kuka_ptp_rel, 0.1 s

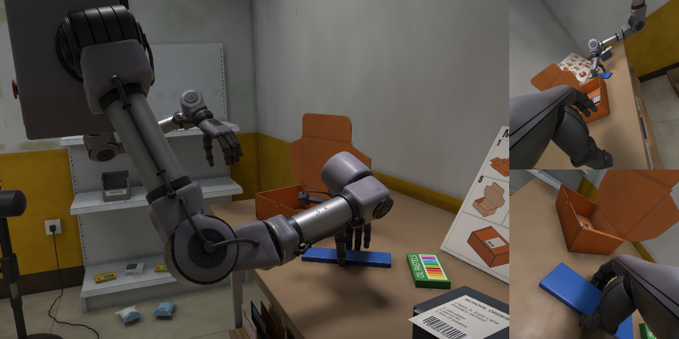R joints 9 26 92 -127 74 133, 480 -239 15, 0 0 -100, 69 72 0, 49, tips 15 13 124, 23 77 126, 5 77 125, -13 77 122, -33 72 109. L joints 7 45 104 -92 82 121, 412 256 152, 6 -17 -98, -30 94 -18, 73, tips 15 -3 125, 24 -90 126, 5 -91 126, -15 -91 122, -37 -89 109. Torso joints 482. Base. Camera -65 -916 387, 44 87 -21, 89 -46 -5

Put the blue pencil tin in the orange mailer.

R: PTP_REL {A1 0.90, A2 0.97, A3 1.96, A4 0.46, A5 1.92, A6 2.04}
R: GRIP(34.7)
L: PTP_REL {A1 0.13, A2 -0.17, A3 -0.06, A4 -0.13, A5 0.10, A6 0.01}
L: GRIP(72.8)
